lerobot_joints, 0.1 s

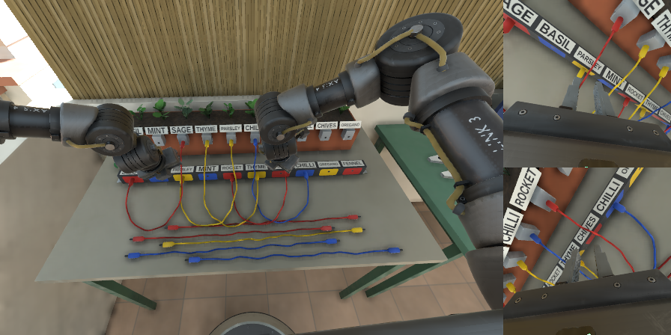R joints 104 8 -121 103 -72 -22 52, 589 -142 146, 49 -18 -85, -67 -70 -24, 25. L joints 102 30 -122 110 -50 -28 3, 601 209 135, 52 -6 -85, 27 -93 23, 25. Torso joints 753. Base. Camera 129 -7 647, 66 -6 -75, -10 -100 0
{"right_j1.pos": 103.8, "right_j2.pos": 8.5, "right_j3.pos": -120.8, "right_j4.pos": 103.1, "right_j5.pos": -71.9, "right_j6.pos": -22.0, "right_j7.pos": 51.6, "right_grip.pos": 23, "left_j1.pos": 102.3, "left_j2.pos": 30.5, "left_j3.pos": -122.2, "left_j4.pos": 109.8, "left_j5.pos": -50.2, "left_j6.pos": -28.1, "left_j7.pos": 3.3, "left_grip.pos": 23, "t1.pos": 753.4, "forward.pos": 0.0, "left.pos": 0.0, "turn_left.pos": 0.0}

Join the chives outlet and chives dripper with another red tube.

{"right_j1.pos": 106.1, "right_j2.pos": 8.3, "right_j3.pos": -125.1, "right_j4.pos": 107.0, "right_j5.pos": -73.1, "right_j6.pos": -18.2, "right_j7.pos": 61.7, "right_grip.pos": 23, "left_j1.pos": 103.2, "left_j2.pos": 24.0, "left_j3.pos": -122.6, "left_j4.pos": 112.1, "left_j5.pos": -61.4, "left_j6.pos": -29.5, "left_j7.pos": 24.0, "left_grip.pos": 23, "t1.pos": 752.6, "forward.pos": 0.0, "left.pos": 0.0, "turn_left.pos": 0.0}
